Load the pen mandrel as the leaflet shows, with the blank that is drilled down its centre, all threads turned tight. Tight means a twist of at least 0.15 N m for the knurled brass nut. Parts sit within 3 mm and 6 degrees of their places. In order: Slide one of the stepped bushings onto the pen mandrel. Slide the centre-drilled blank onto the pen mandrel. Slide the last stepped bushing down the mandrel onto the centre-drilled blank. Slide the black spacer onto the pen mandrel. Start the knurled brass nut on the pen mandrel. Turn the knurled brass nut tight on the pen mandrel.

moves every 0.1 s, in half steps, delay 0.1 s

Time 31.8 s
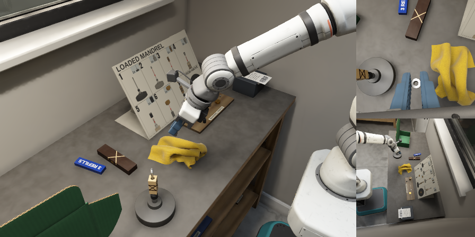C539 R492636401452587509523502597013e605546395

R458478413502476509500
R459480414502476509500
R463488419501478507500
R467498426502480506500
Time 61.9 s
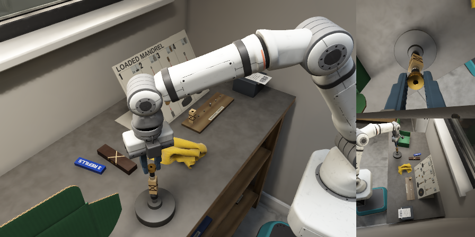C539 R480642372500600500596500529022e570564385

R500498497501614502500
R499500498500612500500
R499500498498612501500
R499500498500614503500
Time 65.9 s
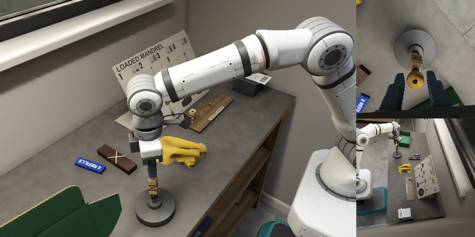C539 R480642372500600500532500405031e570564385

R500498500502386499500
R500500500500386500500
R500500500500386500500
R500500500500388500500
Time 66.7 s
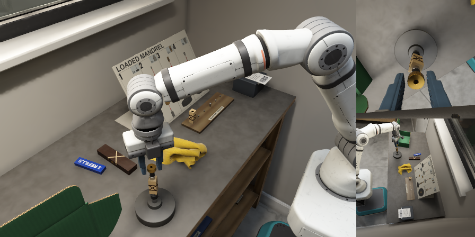C539 R480642372500600500589500545031e570564385

R500500500500386500500
R502498499500388500500
R502498499500396500500
R500500500500434500500
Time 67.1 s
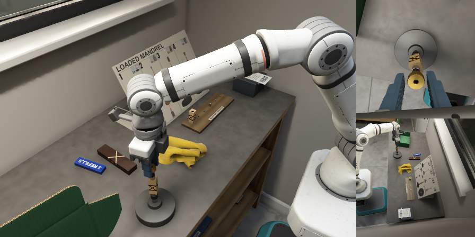C539 R480642372500600500526500597031e570564385

R500500500500476500500
R500500500
hold
R500500500500502500469
R500500500500514500500
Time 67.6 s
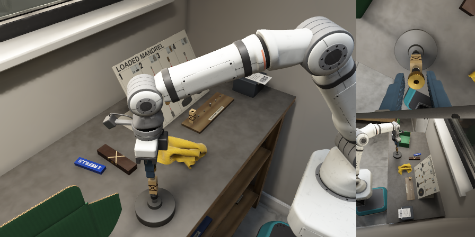C539 R480642372500600500506500600031e570564385

R500500500500532500500
R500500500500566500500
R502500499500596500500
R502500499500610500500
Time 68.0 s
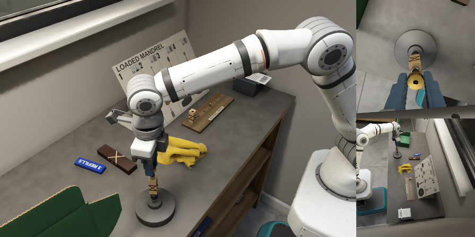C539 R480642372500600500532500595023e570564385

R502500499500614500500
R500500497500614500500
R500500497500614500500
R500500497500614500500
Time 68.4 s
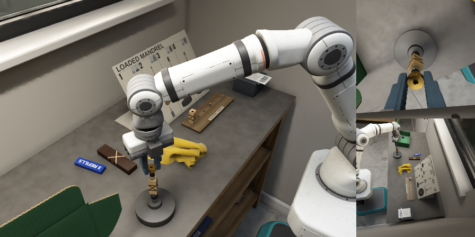C539 R480642372500600500592500539023e570564385

R500500497501614502500
R499500498501614502500
R499500498498614501500
R499500498498614501500
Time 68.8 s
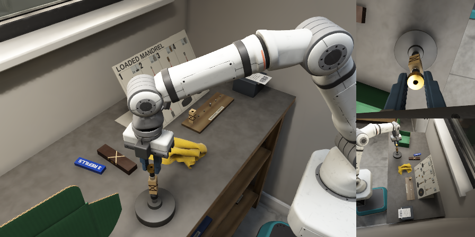C539 R480642372500600500590500456023e570564385

R499500498501614502500
R499500498501612502500
R499500498501612502500
R499500498501614502500
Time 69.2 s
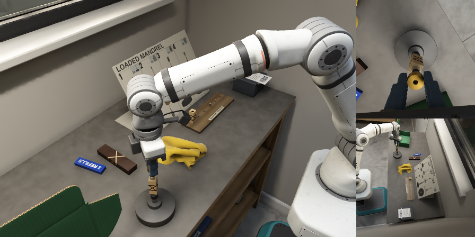C539 R480642372501600500526500403023e570564385

R497500500501614502500
R497500500501614502500
R497500500501614502500
R497500500501614502500
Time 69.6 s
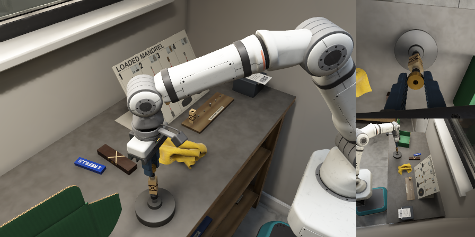C539 R480642372501600500444500417023e570564385

R498500501501614502500
R498500501501612502500
R498500501501612502500
R498500501501614502500
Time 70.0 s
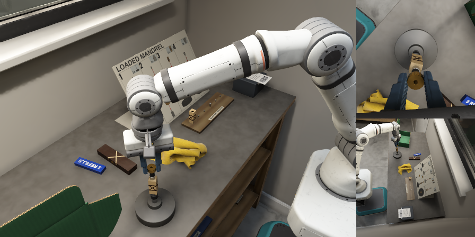C539 R480642372501600500401501488023e570564385

R500500500501614502500
R500500500501614502500
R500500500501606502500
R500500500501566502500
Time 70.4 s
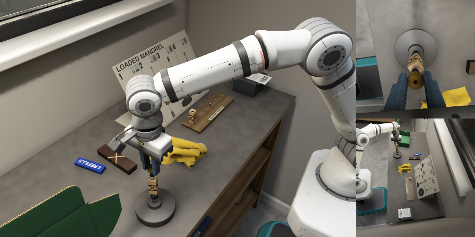C539 R480642372501600500426501568023e570564385

R500500500501524502500
hold
hold
R500500500500486500510
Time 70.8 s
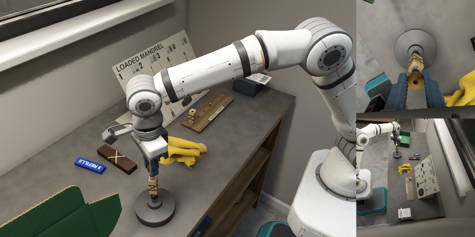C539 R480642372500600500450500586023e570564385

R500500500500466500508
R500500500500434500500
R500500500500404500500
R500500500500390500500
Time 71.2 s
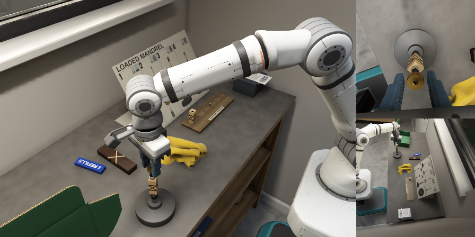C539 R480643372501600500428501570031e570564385

R500500500500386500500
R500498500500386500500
R502498499500386500500
R503500500500386500500
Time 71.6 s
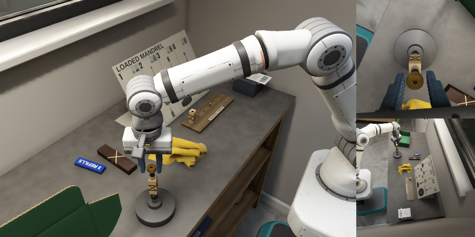C539 R480643372500600500400500493031e570564385

R501500502500386500500
R498498501500388500500
R500500500502388499500
R500500500502386499500
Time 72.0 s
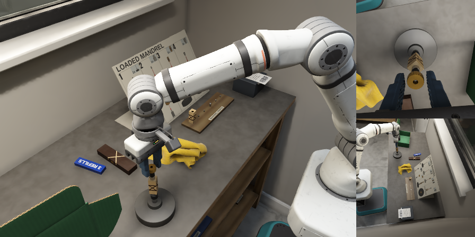C539 R480642372500600500440500420031e570564385

R500500500499386498500
R500500500499386498500
R500500500500386500500
R500498500500388500500
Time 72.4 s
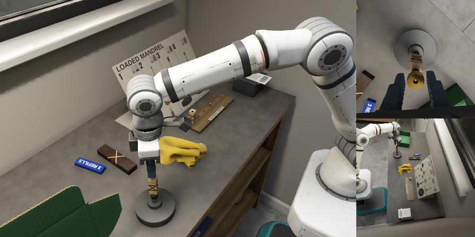C539 R480643372500600500522500402031e570564385

R500498500500388500500
R500500500500386500500
R502500499500386500500
R502500499500386500500
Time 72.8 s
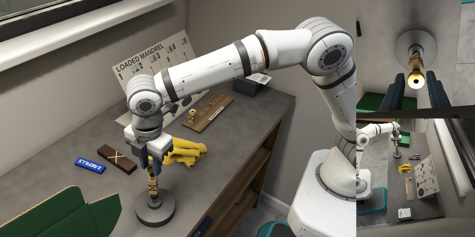C539 R480642372500600500588500452031e570564385

R500500500500386500500
R500500500500388500500
R500500500500388500500
R500498500500386500500
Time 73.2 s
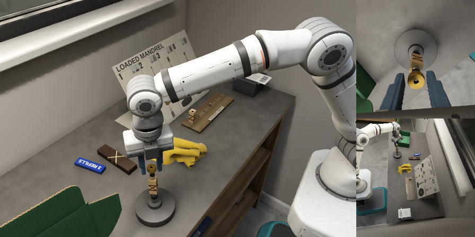C539 R480643372500600500594500535031e570564385

R500498500500386500500
R500500500500386500500
R501500502500394500500
R500500500500434500500
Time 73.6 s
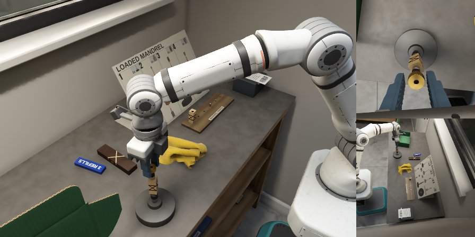C539 R480642372500600500534500594031e570564385

hold
hold
hold
R501500502500514500469
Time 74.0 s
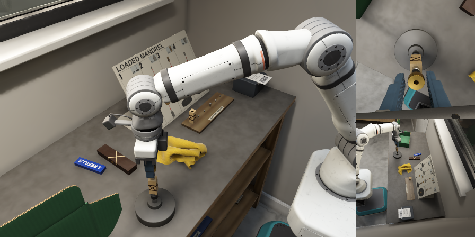C539 R480642372500600500506500600031e570564385

R501500502500532500500
R500500500500566500500
R500498500501596502500
R500500500501610502500
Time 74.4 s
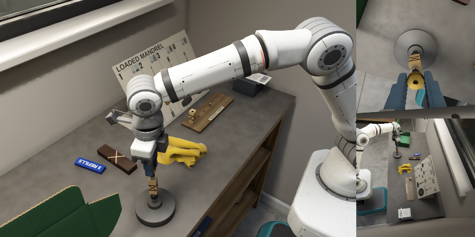C539 R480643372500600500532500595023e570564385

R502500499500614500500
R500500497500614500500
R499500498500614500500
R499500498500614500500
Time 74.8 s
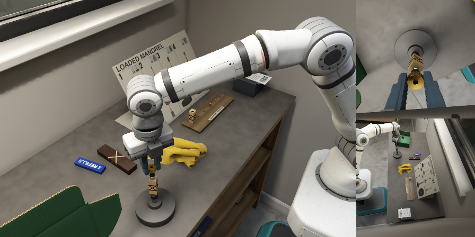C539 R480643372500600500592500539022e570564385

R499500498501614502500
R499500498501612502500
R499500498500612503500
R499500498500614503500
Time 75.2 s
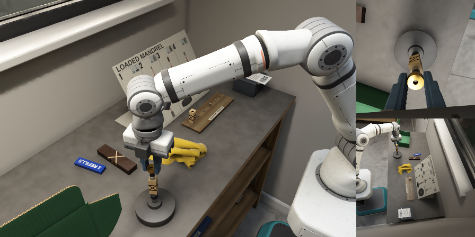C539 R480643372500600500590500456022e570564385

R499500498498614501500
R499500498500614500500
R499500498501614502500
R499500498501614502500
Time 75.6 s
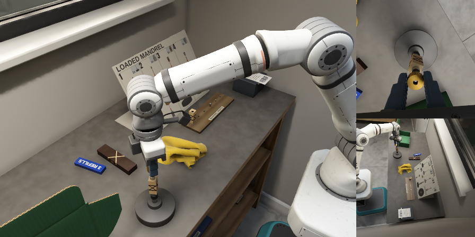C539 R480643372500600500525500403022e570564385

R499500498501614502500
R497500500501612502500
R497500500501612502500
R497500500501614502500
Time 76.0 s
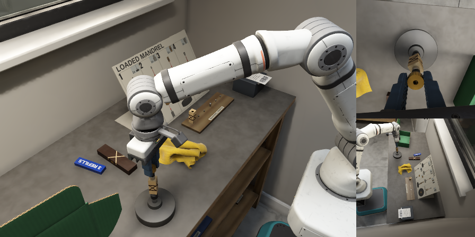C539 R480643372500600500444500417022e570564385

R498500501501614502500
R498500501501614502500
R500500500501614502500
R500500500500614503500
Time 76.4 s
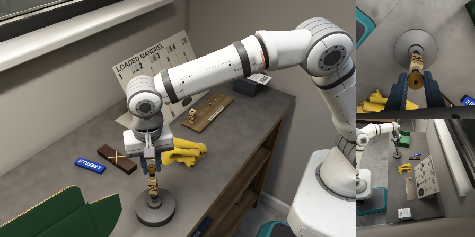C539 R480643372501600500401501489022e570564385

R500500500500614503500
R500500500500614500500
R500500500500606500500
R500500500500566500500
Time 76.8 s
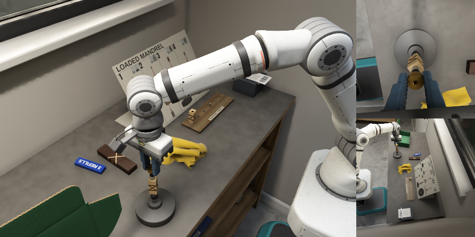C539 R480643372500600500427500568022e570564385

hold
hold
hold
R500500500500486500510
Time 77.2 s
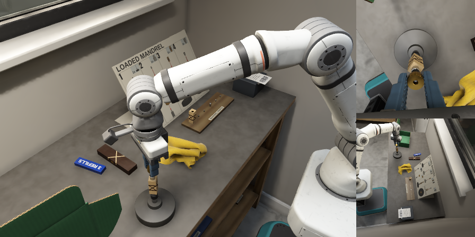C539 R480643372500600500449500586022e570564385

R500500500500468500509
R500500500500432500500
R500500500500400500500
R500500500500386500500
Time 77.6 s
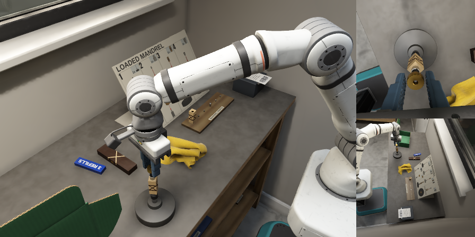C539 R480643372500600500428500569031e570564385

R500498500500384500500
R500498500500384500500
R500500500500384500500
R500500500500384500500
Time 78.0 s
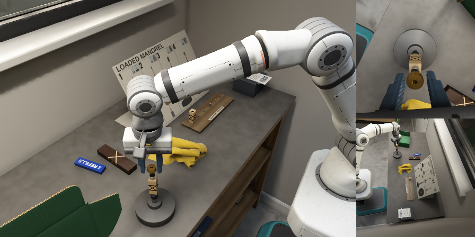C539 R480643372500600500401500490031e570564385

R500500500502382499500
R500500500502382499500
R502500499499384498500
R501498502499384498500
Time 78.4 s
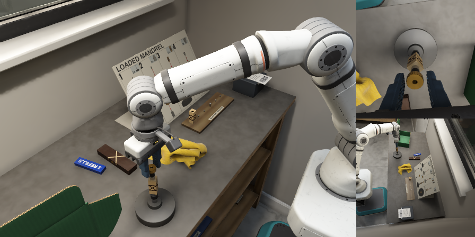C539 R480643372500600501445500417031e570564385

R501498502500384500500
R500500500500384500500
R500500500500382500500
R500500500500382500500
